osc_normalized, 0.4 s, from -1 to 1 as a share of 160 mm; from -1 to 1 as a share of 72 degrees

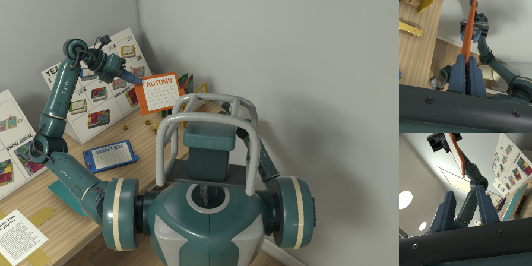R 475 34 177, -15 90 40, 45 42 -79, 30. L 481 213 324, 13 -76 -63, -54 -59 61, 4. Base. Camera -556 30 1071, 73 -1 -68, -1 -100 0

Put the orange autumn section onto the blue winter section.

[-0.013, -0.032, 0.156, 0.064, -0.054, 0.031, 0.45, -0.140, -0.001, 0.053, -0.036, 0.063, -0.023, 1.00, 0.000, 0.000, 0.000]
